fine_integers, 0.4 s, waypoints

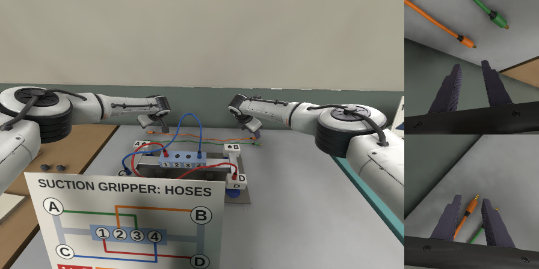R 677 -254 43, 28 -52 -81, -88 -48 0, 36. L 705 312 67, 45 55 -71, -78 63 0, 36. Base. Head 2 43. Camera 153 3 515, 73 2 -68, 3 -100 0
67664,-25395,4331,23410,-13809,7628,3621,70474,31201,6733,-10326,21639,4216,3558,0,0,0,313,7494

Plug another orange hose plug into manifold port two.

67855,-25332,2459,23418,-13796,7666,3621,70705,30275,2439,-10436,21657,4298,3558,8,1,0,308,7496
